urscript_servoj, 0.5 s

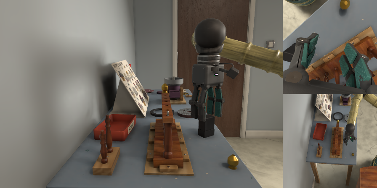R joints 111 33 86 115 109 90 -45, 607 -6 130, 0 0 -100, 81 58 0, 60. Torso joints 440. Camera 759 612 321, 7 -98 -21, -100 -7 -3
servoj([1.9391, 0.5778, 1.5063, 2.0002, 1.9036, 1.5679, -0.7829])
rq_move(119)
set_torso([0.440])

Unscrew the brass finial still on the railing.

servoj([1.9959, 0.6780, 1.4864, 1.9299, 1.9410, 1.6247, -0.5788])
